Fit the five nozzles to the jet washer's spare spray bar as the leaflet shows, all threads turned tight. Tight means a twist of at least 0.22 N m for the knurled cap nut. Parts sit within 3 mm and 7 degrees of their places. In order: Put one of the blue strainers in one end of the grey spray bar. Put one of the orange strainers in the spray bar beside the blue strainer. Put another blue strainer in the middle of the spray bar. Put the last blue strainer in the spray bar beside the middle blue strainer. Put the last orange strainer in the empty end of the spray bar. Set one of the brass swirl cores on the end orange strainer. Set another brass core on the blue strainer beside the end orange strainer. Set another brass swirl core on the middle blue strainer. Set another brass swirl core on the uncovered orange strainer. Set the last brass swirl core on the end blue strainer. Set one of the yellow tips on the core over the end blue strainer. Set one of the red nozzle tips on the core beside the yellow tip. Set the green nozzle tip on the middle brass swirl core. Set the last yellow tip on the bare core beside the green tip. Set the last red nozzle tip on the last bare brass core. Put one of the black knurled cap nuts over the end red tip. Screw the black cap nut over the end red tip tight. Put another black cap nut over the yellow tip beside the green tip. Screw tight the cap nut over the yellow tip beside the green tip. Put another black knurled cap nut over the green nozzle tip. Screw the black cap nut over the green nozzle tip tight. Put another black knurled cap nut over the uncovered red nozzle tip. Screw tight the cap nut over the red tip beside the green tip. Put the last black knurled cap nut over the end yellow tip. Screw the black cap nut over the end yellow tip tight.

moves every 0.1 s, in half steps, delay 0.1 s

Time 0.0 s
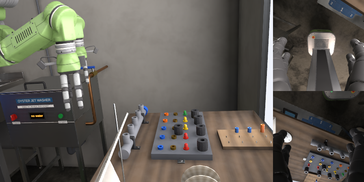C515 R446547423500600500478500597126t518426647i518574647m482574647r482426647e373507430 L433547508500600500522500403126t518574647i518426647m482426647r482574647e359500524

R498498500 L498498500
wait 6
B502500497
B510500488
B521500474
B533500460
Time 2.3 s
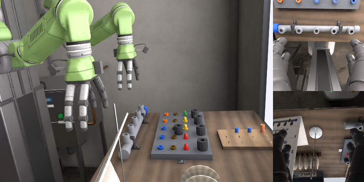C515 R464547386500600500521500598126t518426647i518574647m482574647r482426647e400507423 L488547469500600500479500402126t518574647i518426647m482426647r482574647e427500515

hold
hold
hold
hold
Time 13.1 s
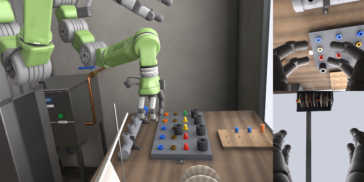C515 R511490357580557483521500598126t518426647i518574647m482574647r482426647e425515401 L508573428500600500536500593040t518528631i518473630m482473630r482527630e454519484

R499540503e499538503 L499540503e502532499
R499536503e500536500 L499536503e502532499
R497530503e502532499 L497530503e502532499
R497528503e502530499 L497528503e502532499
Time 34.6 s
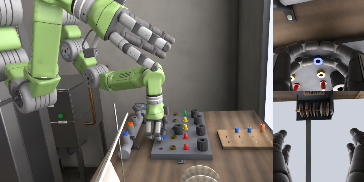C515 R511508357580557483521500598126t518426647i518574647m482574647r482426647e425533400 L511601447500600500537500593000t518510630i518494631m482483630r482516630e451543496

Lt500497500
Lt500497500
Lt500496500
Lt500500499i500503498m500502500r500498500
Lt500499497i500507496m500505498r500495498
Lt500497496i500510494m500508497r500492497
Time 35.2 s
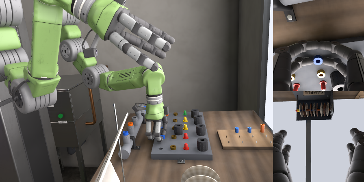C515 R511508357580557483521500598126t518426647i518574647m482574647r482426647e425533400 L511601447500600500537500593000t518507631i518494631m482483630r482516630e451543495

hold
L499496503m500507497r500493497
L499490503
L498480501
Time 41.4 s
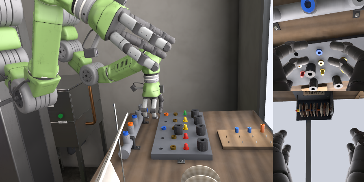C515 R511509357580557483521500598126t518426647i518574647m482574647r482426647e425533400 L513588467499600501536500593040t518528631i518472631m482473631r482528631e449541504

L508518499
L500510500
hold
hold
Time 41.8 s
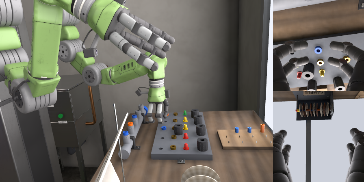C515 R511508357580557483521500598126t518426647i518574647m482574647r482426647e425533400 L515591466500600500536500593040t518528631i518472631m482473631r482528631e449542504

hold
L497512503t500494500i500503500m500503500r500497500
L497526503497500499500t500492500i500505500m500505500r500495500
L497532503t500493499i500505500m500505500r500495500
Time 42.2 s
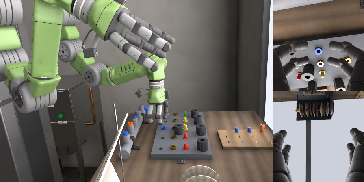C515 R511509357580557483521500598126t518426647i518574647m482574647r482426647e425533400 L515593466500600500536500593035t518525631i518474631m482474631r482526631e449542504

L499532503t500497499i500505500m500505500r500495500
L499528503i500505500m500505500r500495500
L499522503i500505500m500505500r500495500
L496514501t500498500i500505500m500505500r500495500
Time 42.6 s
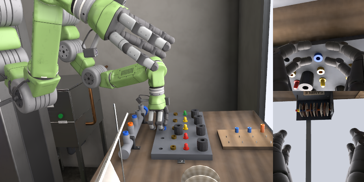C515 R511508357580557483521500598126t518426647i518574647m482574647r482426647e425533400 L515600467500600499536501593023t518520630i518481631m482481631r482519631e448545504

L496506501t500497500i500505500m500505500r500495500
Lt500497500i500505500m500505500r500495500
Lt500496500i500505500m500501500r500499500
L499502503i500505500m500499500r500501500
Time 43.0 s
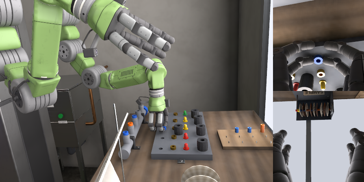C515 R511508357580557483521500598126t518426647i518574647m482574647r482426647e425533400 L515601466500600499536501593014t518516630i518487631m482484631r482516631e447545505

Lt500496500i500505499
Lt500496500i500505500
Lt500496500i500505500
Lt500496500i500505500
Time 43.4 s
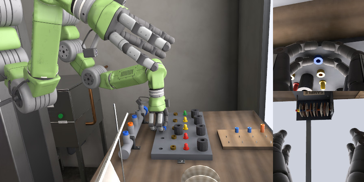C515 R511508357580557483521500598126t518426647i518574647m482574647r482426647e425533400 L515601467500600499536501593003t518511630i518492631m482483631r482517630e447545505

Lt500497500
Lt500497500
Lt500497500
Lt500496500
Lt500496500
Lt500500499i500504498m500503499r500497499
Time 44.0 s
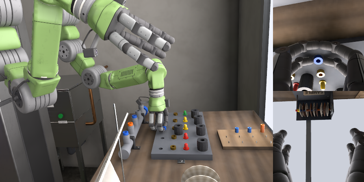C515 R511508357580557483521500598126t518426647i518574647m482574647r482426647e425533400 L515601467500600499536501593000t518507631i518494632m482483631r482517630e448545505

Lt500499497i500507495m500506497r500494497
Lt500497496i500510494m500509496r500491496
hold
L498494501r500493497
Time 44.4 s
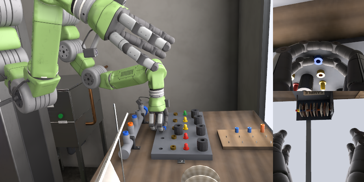C515 R511508357580557483521500598126t518426647i518574647m482574647r482426647e425533400 L515601467500600499536501593000t518508630i518496630m482485630r482515629e447545505

L498490501
L498480501
L499472503
L501462502
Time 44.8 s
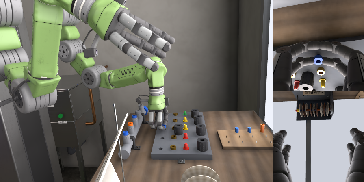C515 R511508357580557483521500598126t518426647i518574647m482574647r482426647e425533400 L515598467500600499536501593000t518508630i518496630m482485630r482515630e448544505

L499456503
L492452507
L484452515
L467452532t500499500i500502499m500502500r500498500
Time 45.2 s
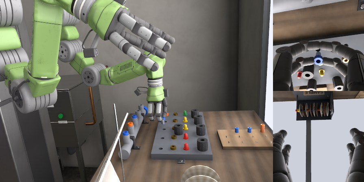C515 R511509357580557483521500598126t518426647i518574647m482574647r482426647e425533400 L513588468500600499536501593000t518508630i518496630m482485630r482515630e447542505

L451454549t500500499
L436466562t500500499m500502499
L430476568i500502498
L433486565
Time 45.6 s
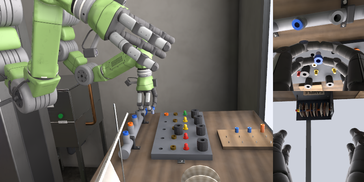C515 R511508357580557483521500598126t518426647i518574647m482574647r482426647e425533400 L501580480501600499536501593000t518509630i518496630m482484630r482516631e435542513

L441494557
L452500547
L463504536i500502499
L475506525
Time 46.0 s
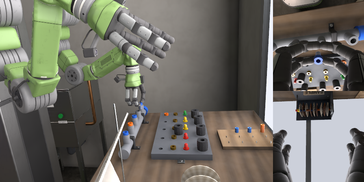C515 R511508357580557483521500598126t518426647i518574647m482574647r482426647e425533400 L491580490501600499536501593000t518509630i518496630m482484630r482516631e423542518

L484506515
hold
hold
hold
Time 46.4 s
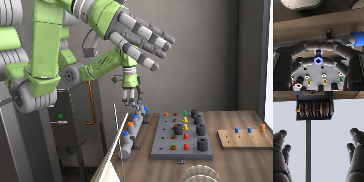C515 R511508357580557483521500598126t518426647i518574647m482574647r482426647e425533400 L489580491500600499536501593000t518509630i518496630m482484630r482516631e421542519

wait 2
L499502503
L499506503
L498506501
L498506501
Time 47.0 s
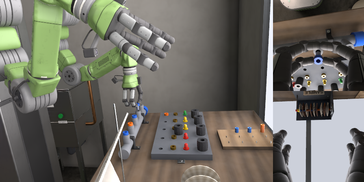C515 R511508357580557483521500598126t518426647i518574647m482574647r482426647e425533400 L489581492500600499536501593000t518509630i518496630m482484630r482516631e421542519

L498506501t500498500
L499508503
L501512502
L500516500
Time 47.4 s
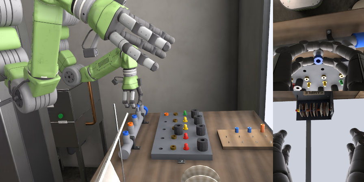C515 R511508357580557483521500598126t518426647i518574647m482574647r482426647e425533400 L489583492500600499536501593000t518509630i518496630m482484630r482516631e421544519

L498516501
L498514501t500499499
L498510501
L498506501
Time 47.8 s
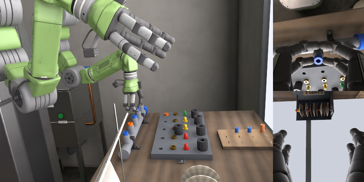C515 R511508357580557483521500598126t518426647i518574647m482574647r482426647e425533400 L489586491500600499536501593000t518509630i518496630m482484630r482516631e421545520

L496502501
hold
hold
hold
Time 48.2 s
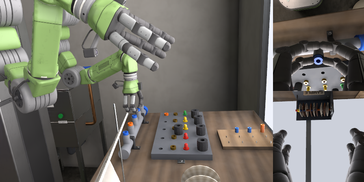C515 R511508357580557483521500598126t518426647i518574647m482574647r482426647e425533400 L489587491500600499536501593000t518509630i518496630m482484630r482516630e420545520

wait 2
Lt500499500i500501499m500502499r500498499
Lt500506501i500494501m500498500r500502500
Lt500514501i500482501m500492500r500508500
Lt500518501i500478500m500489500r500511500e501482502
Lt500513501i500483500r500510500e501482502
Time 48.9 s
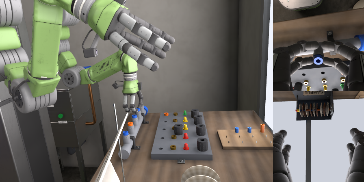C515 R511508357580557483521500598126t518426647i518574647m482574647r482426647e425533400 L489587491500600499536501593017t518519631i518485631m482480630r482520630e420545520

hold
L498498501
L501492502m500499500
L501482502t500499499
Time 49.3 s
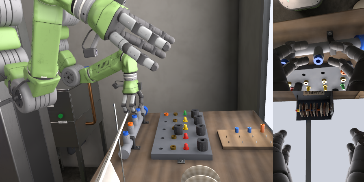C515 R511508357580557483521500598126t518426647i518574647m482574647r482426647e425533400 L489587491500600499536501593040t518528632i518473631m482473630r482528630e420543520

L501476502
L514480508
L532488515
L553494525
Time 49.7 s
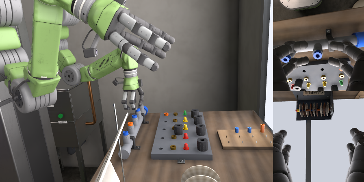C515 R511508357580557483521500598126t518426647i518574647m482574647r482426647e425533400 L492583492500600499536501593039t518528631i518473631m482473631r482528630e423542519

L567498529
L580504533502500499500
L585508536
L580514533
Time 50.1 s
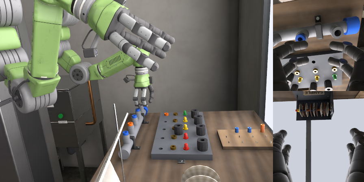C515 R511508357580557483521500598126t518426647i518574647m482574647r482426647e425533400 L507583498500600500536501593039t518527631i518473631m482473631r482528630e437541516

L570520531
L554526524
L536528516
L518524508
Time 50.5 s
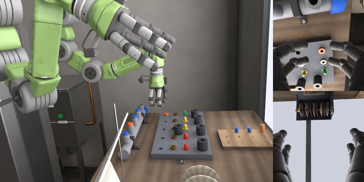C515 R511508357580557483521500598126t518426647i518574647m482574647r482426647e425533400 L521588504499600500536500593039t518527631i518473631m482473631r482528630e447541516

L506516504
hold
L498502501
hold
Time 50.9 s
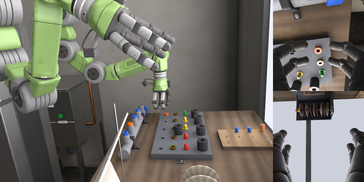C515 R511508357580557483521500598126t518426647i518574647m482574647r482426647e425533400 L523591505500600500536500593039t518527631i518473631m482473631r482528630e447542516

hold
L498512501500502500500t500497500i500503500m500503500r500497500
L496524501t500495500i500505500m500505500r500495500
L496532501i500505500m500505500
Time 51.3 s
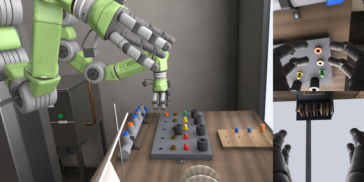C515 R511508357580557483521500598126t518426647i518574647m482574647r482426647e425533400 L523593505500600500537500593036t518526631i518474631m482474630r482527630e447542516

L498532501t500497500i500505500m500505500r500495500
L498528501i500505500m500505500r500495500
L498520501t500498500i500505500m500505500r500495500
L498512501t500497500i500505500m500505500r500495500
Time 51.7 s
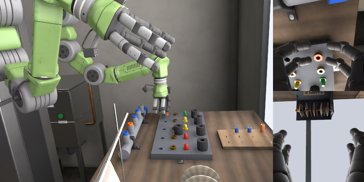C515 R511508357580557483521500598126t518426647i518574647m482574647r482426647e425533400 L523600505500600500537500593026t518522631i518480631m482480630r482521630e446544516

L498508501t500496500i500505500m500505500r500495500
Lt500496500i500505500m500505500r500495500
Lt500496500i500505500m500500501r500500501
Lt500496500i500505500m500499500r500501500
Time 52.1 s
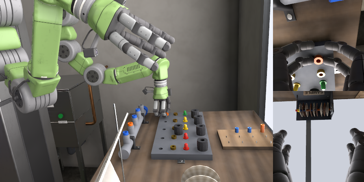C515 R511508357580557483521500598126t518426647i518574647m482574647r482426647e425533400 L523601505500600500537500593015t518517631i518486631m482484631r482516631e446544516

Lt500496500i500505500
Lt500496500i500505500
Lt500496500i500505500
Lt500496500i500505500
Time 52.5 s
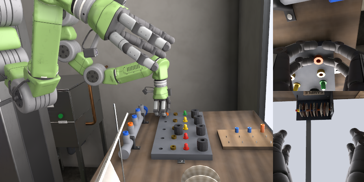C515 R511508357580557483521500598126t518426647i518574647m482574647r482426647e425533400 L523601505500600500537500593004t518512631i518492631m482484631r482517630e446544516

Lt500496500
Lt500496500
hold
Lt500496500
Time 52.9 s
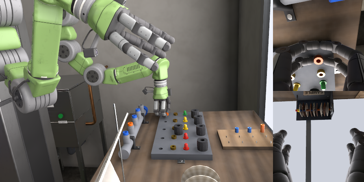C515 R511508357580557483521500598126t518426647i518574647m482574647r482426647e425533400 L523601505500600500537500593000t518507631i518494632m482483630r482517630e446544516

Lt500500499i500503498m500502499r500498499
Lt500499498i500507496m500505498r500495498
Lt500497496i500510494m500508496r500492496
Li500509494m500508496r500492496
Lr500493497
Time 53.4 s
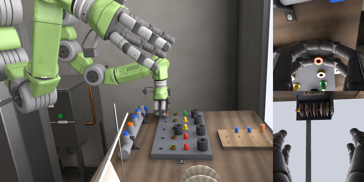C515 R511508357580557483521500598126t518426647i518574647m482574647r482426647e425533400 L522601505500600500537500593000t518508630i518497630m482485630r482516629e446544516

L499494503m500507497
L499490503t500495498
L498480501
L498472501
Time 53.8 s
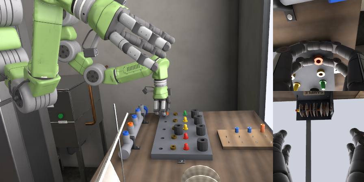C515 R511508357580557483521500598126t518426647i518574647m482574647r482426647e425533400 L523600505500600500537500593000t518508630i518497630m482485629r482516629e446544516

L498464501
L496456501t500497498i500505497m500504498r500496498
L488448503t500500499i500502499m500501500r500499500
L474444506
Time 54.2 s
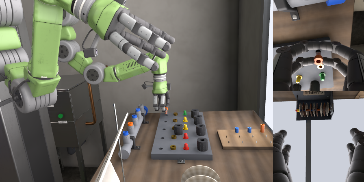C515 R511508357580557483521500598126t518426647i518574647m482574647r482426647e425533400 L522592505500600500537500593000t518508630i518496630m482485630r482516630e446542516

L447446512i500502498
L420452516m500502499r500498499
L408466519
Re502502499 L408480519i500502499e418486510
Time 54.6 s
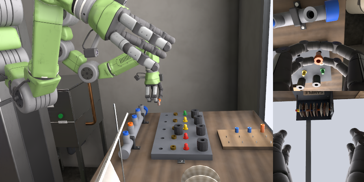C515 R511508357580557483521500598126t518426647i518574647m482574647r482426647e425533400 L510581507501600500537500593000t518509630i518496630m482485630r482516630e433540518

L420494516
L438502511
L461506509
L479506506
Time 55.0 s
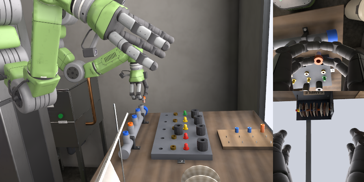C515 R511508357580557483521500598126t518426647i518574647m482574647r482426647e425533400 L495579510501600500537500593000t518509630i518496630m482485630r482516630e420539520

hold
hold
L496500501
hold
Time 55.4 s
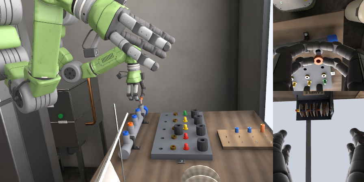C515 R511508357580557483521500598126t518426647i518574647m482574647r482426647e425533400 L493580511500600500537500593000t518509630i518496630m482485630r482516630e420539520

L498500501
hold
hold
L498502501
L498504501
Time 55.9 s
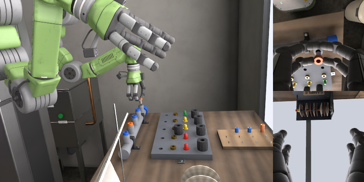C515 R511508357580557483521500598126t518426647i518574647m482574647r482426647e425533400 L493580511500600500537500593000t518509630i518496630m482485630r482516630e420539520

L498506501
L500506500
L498508501
L498510501
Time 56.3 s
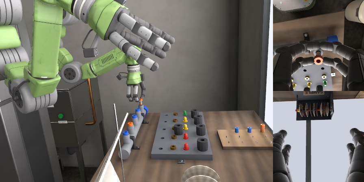C515 R511508357580557483521500598126t518426647i518574647m482574647r482426647e425533400 L493582510500600500537500593000t518509630i518496630m482485630r482516630e419540520

L498512501
L498514501
L498516501
L498514501
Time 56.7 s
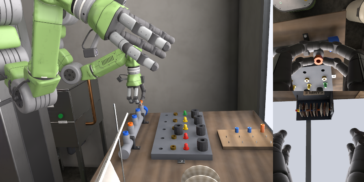C515 R511508357580557483521500598126t518426647i518574647m482574647r482426647e425533400 L493585510500600500537500593000t518509630i518496630m482485630r482516630e419541520

L498512501
hold
L499502503
hold
